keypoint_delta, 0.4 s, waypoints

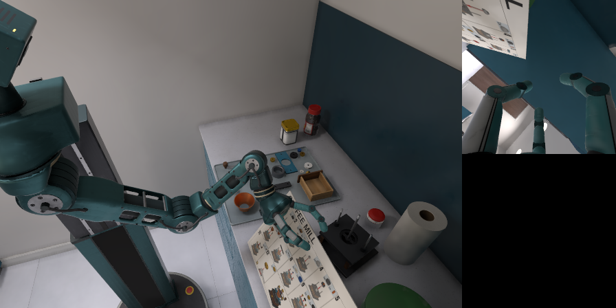R 170 641 359, 64 16 -75, 29 -96 3, 63, tips 0 -22 153, 42 24 153, -42 24 153. Base. Camera 991, -3 68 73, 100 4 0

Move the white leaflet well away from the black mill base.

R541478514465525500431534450i500500500m500500500 B500500500
